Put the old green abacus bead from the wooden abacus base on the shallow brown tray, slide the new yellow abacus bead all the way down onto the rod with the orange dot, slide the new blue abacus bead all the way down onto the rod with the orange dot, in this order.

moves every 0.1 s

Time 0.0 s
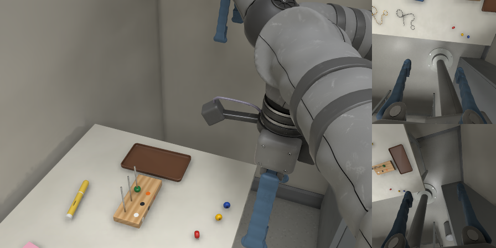C538 R529594474501600500541500591124e539557396 L534606336500600500540500592124e544538253

hold
Re501492498
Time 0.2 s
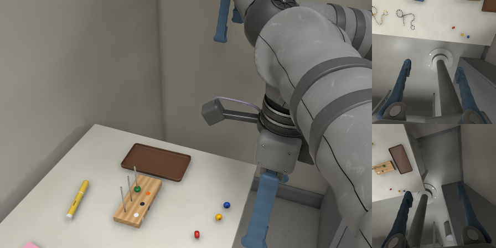C538 R529594474501600500541500591124e539557396 L534606336500600500540500592124e544538253

Re504480494
Re507468491
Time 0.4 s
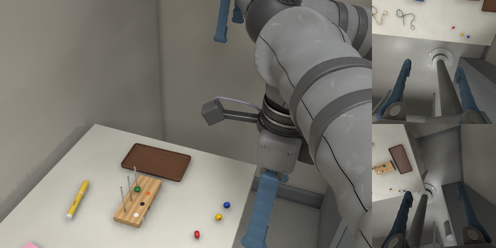C538 R529594474501600500541500591124e539555395 L534606336500600500540500592124e544538253

Re510460490
R500500500e513456492
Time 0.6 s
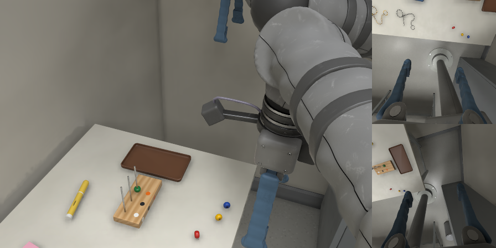C538 R530594474501600500541500591124e541549394 L534606336500600500540500592124e544538253

Re515454493
Re518453496
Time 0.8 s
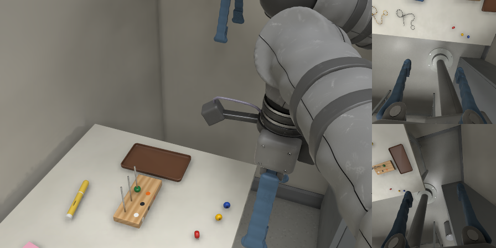C538 R530594474501600500541500591124e543542393 L534606336500600500540500592124e544538253

R497502497500498501460e517458497
R492509491498494503460e513471496
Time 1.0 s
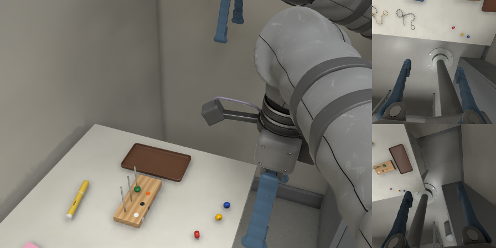C538 R529595474500600500540500592124e546534393 L534606336500600500540500592124e544538253

R485518482496489506460e508485493
R476529472493482510500
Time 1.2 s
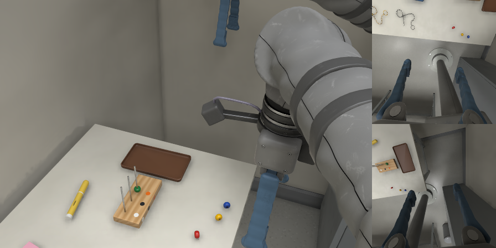C538 R527598471497600497534504594092e547531392 L534606336500600500540500592124e544538253

R470537464492478513460
R467542460492477514460
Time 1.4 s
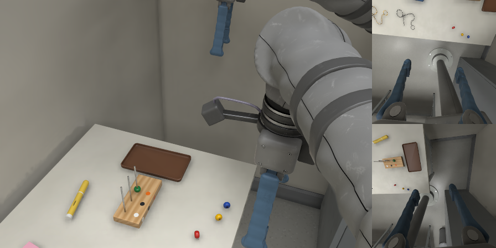C538 R522604465491599491521510597084e548531390 L534606336500600500540500592124e544538253

R465544458493478515460
R465544457494479515460
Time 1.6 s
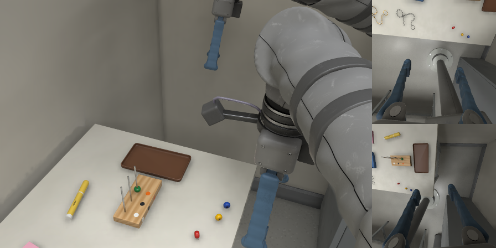C538 R516611458484598486508516598068e547532388 L534606336500600500540500592124e544538254

R464544457495479516460e497512490
R464544457495479516470
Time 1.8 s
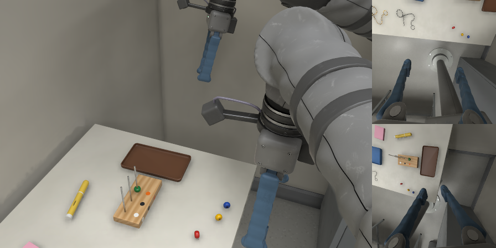C538 R511618451478596481495519598033e547535386 L534606336500600500540500592124e544538254

R464544457496479516500
R465545458496480517500
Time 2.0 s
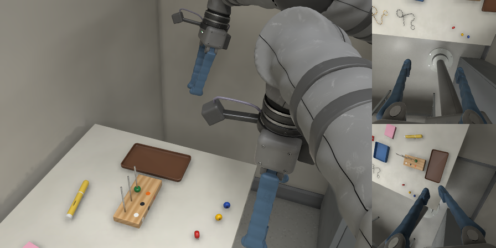C538 R505625444473593475482521596025e546537385 L534606336500600500540500592124e544538254

R465545458497480518500
R465545458498481518500
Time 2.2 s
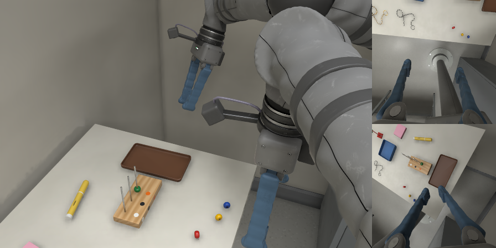C538 R500632437467589470469520593025e545540384 L534606336500600500540500592124e544538254

R464544457499481519500e493524496
R464544457499482519500
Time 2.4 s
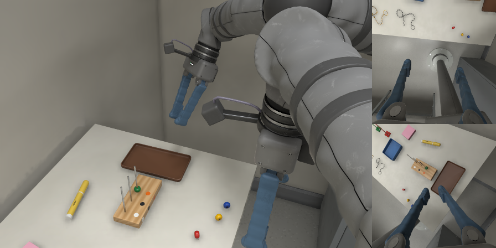C538 R494639430462586465458518589025e544545383 L534606336500600500540500592124e544538254

R465544458499482520500
R465543459500483520500
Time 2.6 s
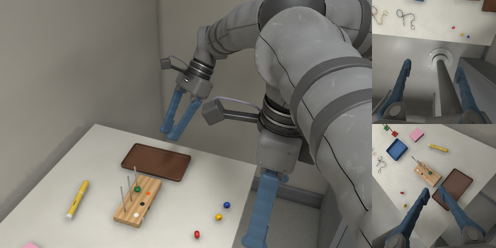C538 R489647424457581460447513584025e542549383 L534606336500600500540500592124e544538254

R468541462500485519500
R472537468501488515500
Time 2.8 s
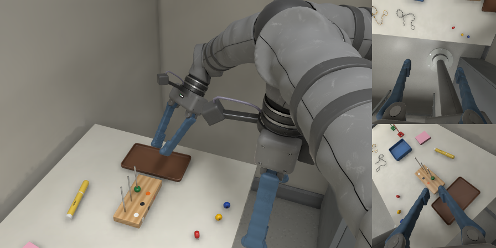C538 R484653417453576456439508579025e541554383 L534606336500600500540500592124e544538254

R476533474501492511500
R479531480501495508500
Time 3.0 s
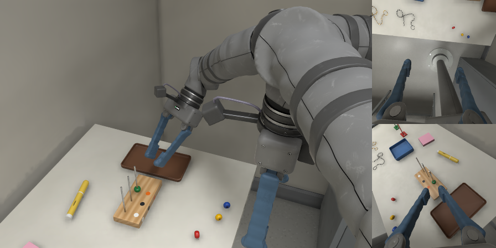C538 R480658413450574454435504576025e541559383 L534606336500600500540500592124e544538254

R482529483500496506500
R484526486500497505500
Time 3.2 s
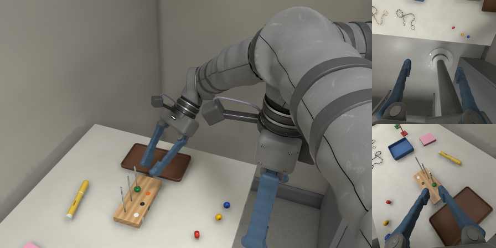C538 R477663410449572453433502575025e540564382 L534606336500600500540500592124e544538254

R488521489e499516503
hold
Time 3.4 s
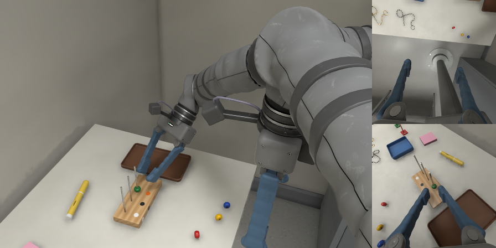C538 R475666408449571452433501574025e540567383 L534606336500600500540500592124e544538254

hold
R499502499
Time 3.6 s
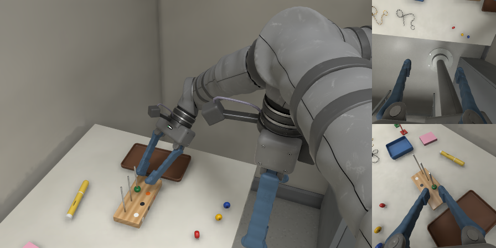C538 R475667408448571452433501574025e540568383 L534606336500600500540500592124e544538253

hold
hold
R493503494
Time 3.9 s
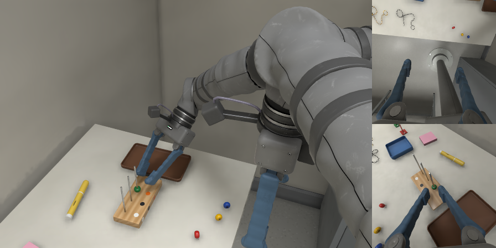C538 R475667408448571452433501574025e540568383 L534606336500600500540500592124e544538253

R487507489
R482509485
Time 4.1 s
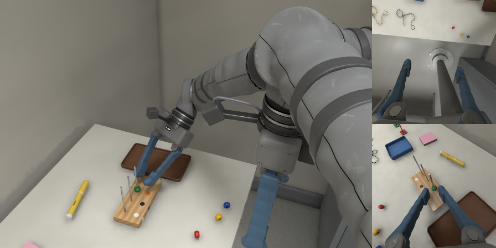C538 R473668407448571452433501574025e540569383 L534606336500600500540500592124e544538253

R482510486
R487510490
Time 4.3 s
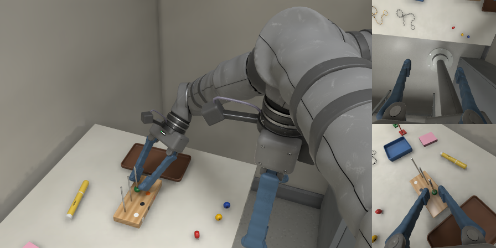C538 R470670404448571452432501574025e540570382 L534606336500600500540500592124e544538253

R493510494
R497506497500500501500
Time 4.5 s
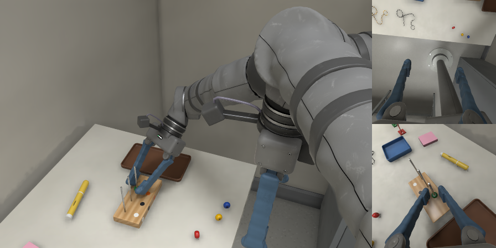C538 R469671403448571452433501574025e540572382 L534606336500600500540500592124e544538254

hold
hold
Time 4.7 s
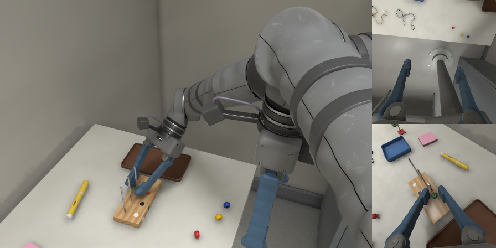C538 R468672403448571452433500574025e540572382 L534606336500600500540500592124e544538254

R500502500
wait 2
R500502500500500500490
R500502500500500500490
R500502500500500500490
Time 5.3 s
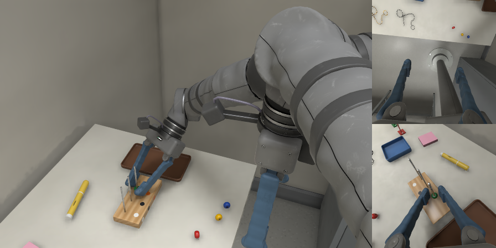C538 R468672402448570452432500574025e540572382 L534606336500600500540500592124e544538253

hold
hold
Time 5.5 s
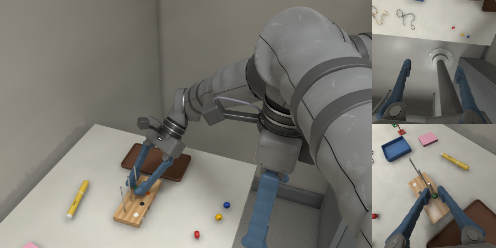C538 R468672402448570452432500574017e540573382 L534606336500600500540500592124e544538253

R500501500500500500493
hold
hold
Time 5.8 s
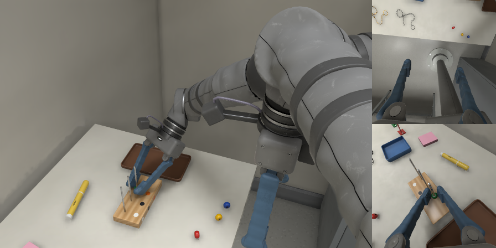C538 R468672402448570452432500574017e540573382 L534606336500600500540500592124e544538253

hold
hold
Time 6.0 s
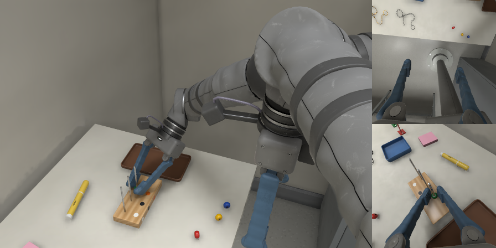C538 R468672402448570452432500574017e540573382 L534606336500600500540500592124e544538253

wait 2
R500498500
R500492500
R500483500
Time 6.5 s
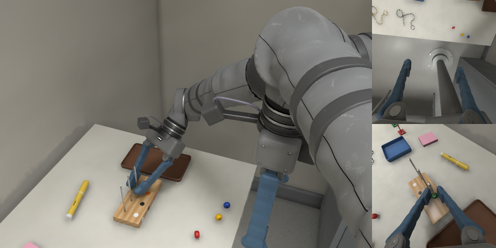C538 R468672402448570452432500574016e540572382 L534606336500600500540500592124e544538253

R500473500
R500467500
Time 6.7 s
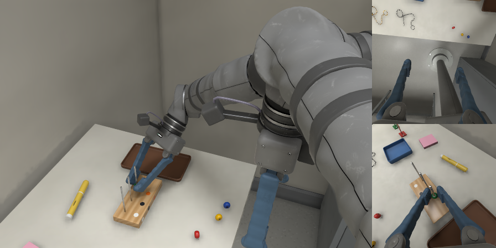C538 R468668403448571452433500574017e540570381 L534606336500600500540500592124e544538253

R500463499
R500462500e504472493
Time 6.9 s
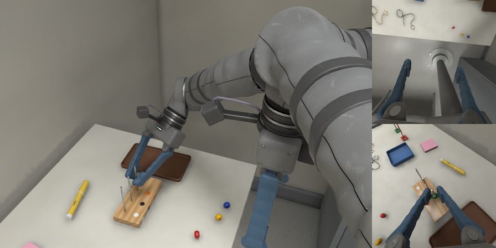C538 R468662402448571452433500574017e541566379 L534606336500600500540500592124e544538253

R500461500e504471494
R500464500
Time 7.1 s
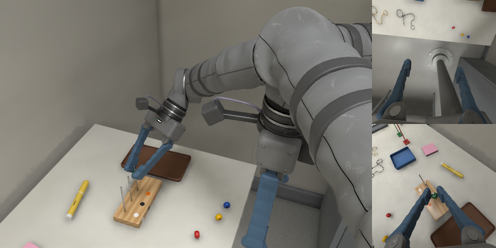C538 R468656402447571452433500574017e541561378 L534606336500600500540500592124e544538254

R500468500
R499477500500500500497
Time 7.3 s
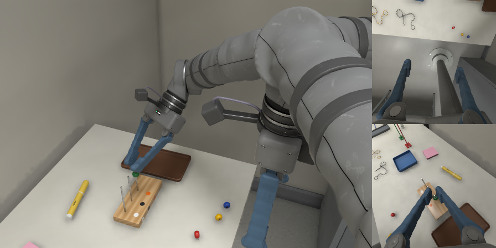C538 R469651402448571452433500574010e542558377 L534606336500600500540500592124e544538254

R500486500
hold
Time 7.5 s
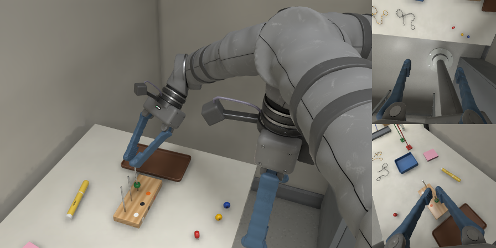C538 R468648403448571453433500574010e543556376 L534606336500600500540500592124e544538254

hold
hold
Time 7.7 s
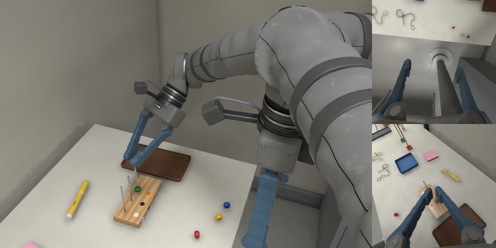C538 R469647402448571453433500574008e543556376 L534606336500600500540500592124e544538253

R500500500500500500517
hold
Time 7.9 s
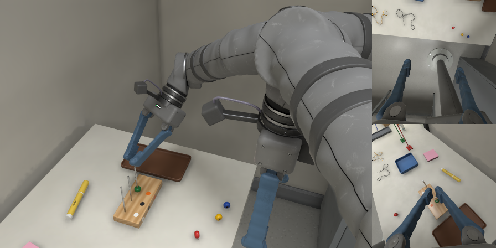C538 R469647402448571452433500574009e543556376 L534606336500600500540500592124e544538253

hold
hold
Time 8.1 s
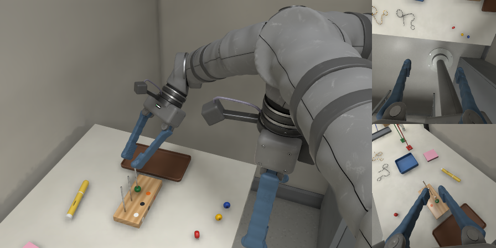C538 R469647402448571453433500574025e543556376 L534606336500600500540500592124e544538253

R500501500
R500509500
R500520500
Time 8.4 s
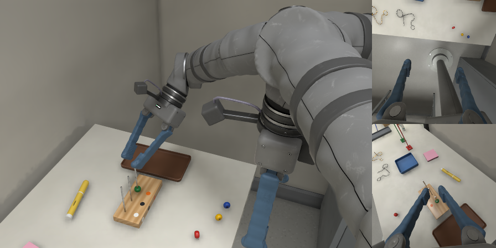C538 R469648402448571453433500574025e543556376 L534606336500600500540500592124e544538253

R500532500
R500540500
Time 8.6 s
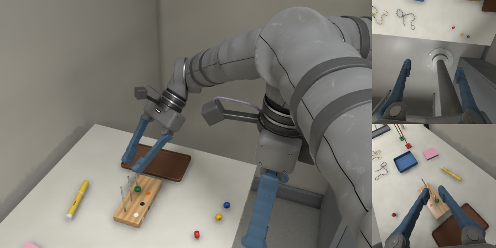C538 R468652402448571452433500574025e542559377 L534606336500600500540500592124e544538253

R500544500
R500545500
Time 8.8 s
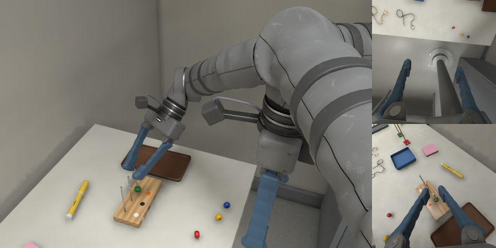C538 R468659402448571452433500574025e541564378 L534606336500600500540500592124e544538253

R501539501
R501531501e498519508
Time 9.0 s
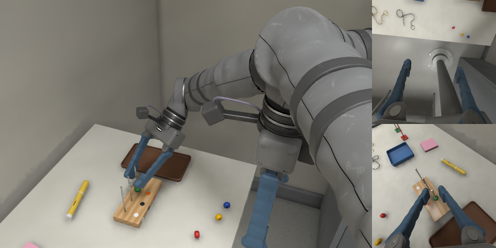C538 R468666402448571452433500574025e541569380 L534606336500600500540500592124e544538253

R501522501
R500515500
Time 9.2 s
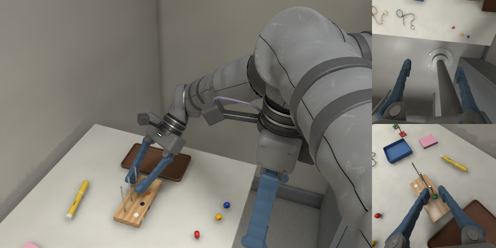C538 R469670403448571452433500574025e540571381 L534606336500600500540500592124e544538253

R500509500
R500505500
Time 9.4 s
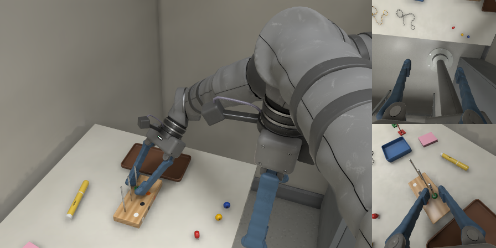C538 R468672403448571452433500574025e540572381 L534606336500600500540500592124e544538253

hold
hold
R500501500500500500484
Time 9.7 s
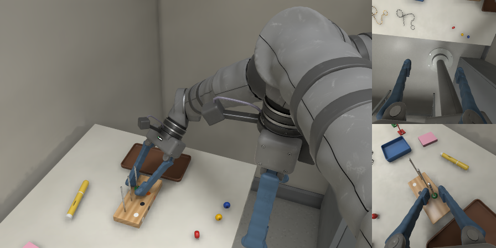C538 R469672403447570452433500574025e540572382 L534606336500600500540500592124e544538253

hold
hold
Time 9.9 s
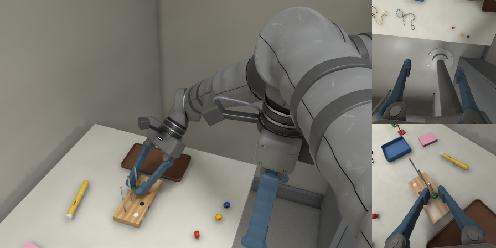C538 R469672403448570452433500574017e540572382 L534606336500600500540500592124e544538253

hold
hold
R500496500
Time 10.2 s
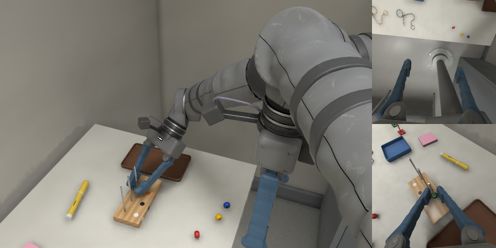C538 R469672403447570452433500574016e540572382 L534606336500600500540500592124e544538253

R500490500
R500480500
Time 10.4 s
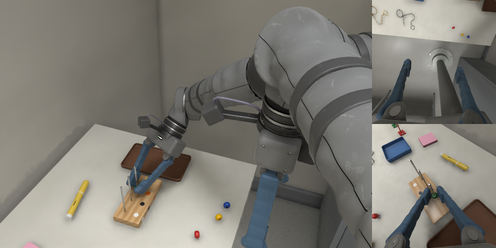C538 R469670403447570452433500574016e540572381 L534606336500600500540500592124e544538253

R500471500
R500465499
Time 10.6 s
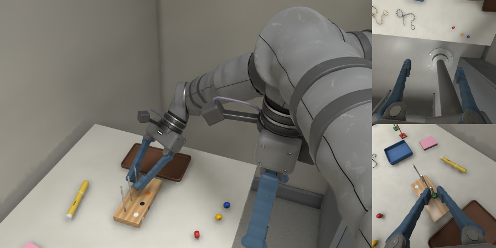C538 R469666403447570453433500574016e540569380 L534606336500600500540500592124e544538253

R500462499
R500461500
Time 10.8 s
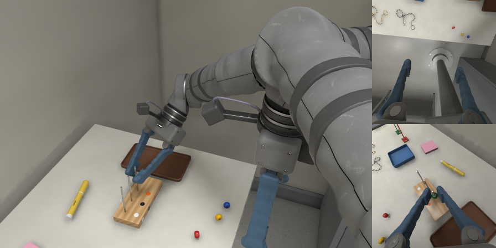C538 R469660402447571453433500574016e541565378 L534606336500600500540500592124e544538254

R499461500e504472494
R500465500
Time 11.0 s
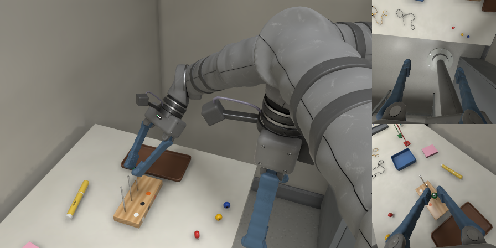C538 R469653403447571453433500574016e542561377 L534606336500600500540500592124e544538254

R500471500
R500480500
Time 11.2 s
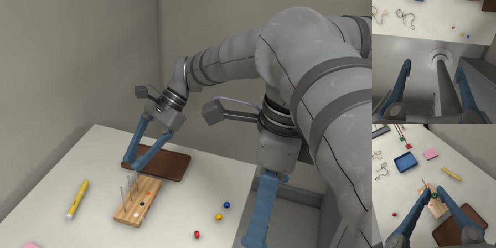C538 R469649403447571453433500574016e542557376 L534606336500600500540500592124e544538254

hold
hold
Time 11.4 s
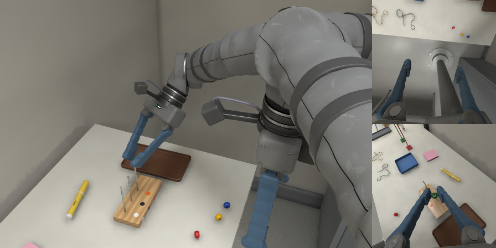C538 R469647403448571452433500574016e543556376 L534606336500600500540500592124e544538253

hold
hold
R503497509
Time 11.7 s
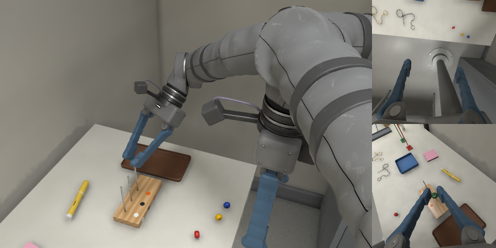C538 R469647403448571452433500574016e543556376 L534606336500600500540500592124e544538253

R506497519
R511507533
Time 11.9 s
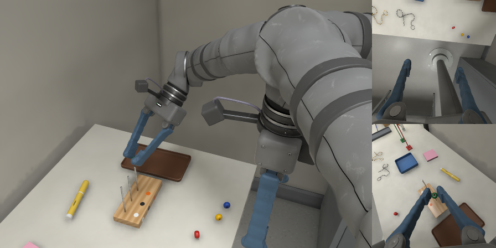C538 R469646405447571453433500574016e543555377 L534606336500600500540500592124e544538253

R514521542
R516533548e489519543
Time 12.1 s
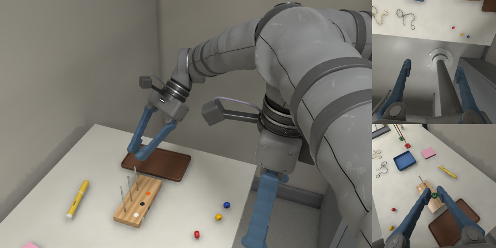C538 R471649411448571452433500574016e541557382 L534606336500600500540500592124e544538253

R517538550e490524547
R517539549e493526547
